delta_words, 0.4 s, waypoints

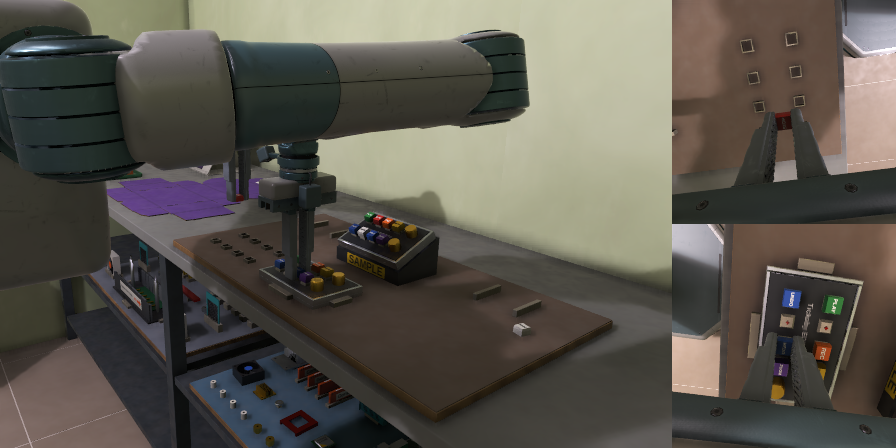R -58 346 902, 0 100 0, 79 0 61, 18. L -199 265 1120, 0 100 0, -79 0 -61, 18. Base. Camera 397, 1 28 96, 100 -3 0

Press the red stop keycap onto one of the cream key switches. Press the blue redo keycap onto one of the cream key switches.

R up 6 near 1 tipaway 0 open 15 L right 13 near 14 close 9 B500500500
